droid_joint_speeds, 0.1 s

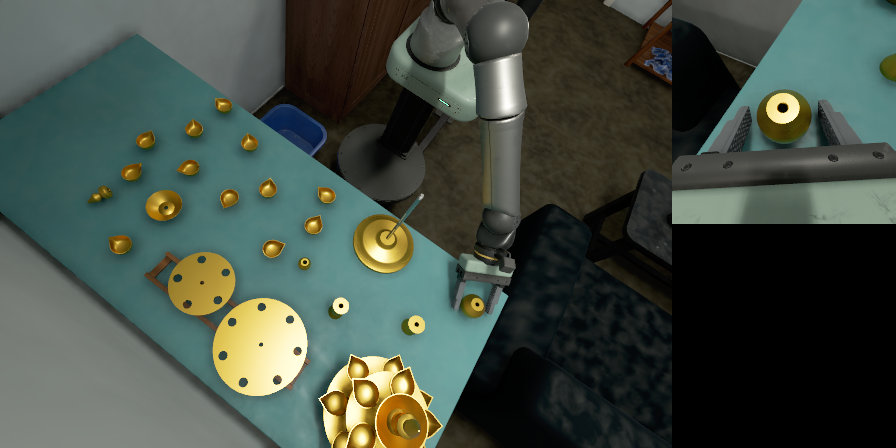R joints -22 61 30 93 44 -33 125, 594 464 23, 67 38 -64, 50 -86 1, 74. Torso joints 483. Camera 968 186 808, -39 -12 -91, -58 80 15

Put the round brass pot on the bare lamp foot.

[0.00, 0.00, 0.00, 0.00, 0.00, 0.00, 0.00, 0.33, 0.000]
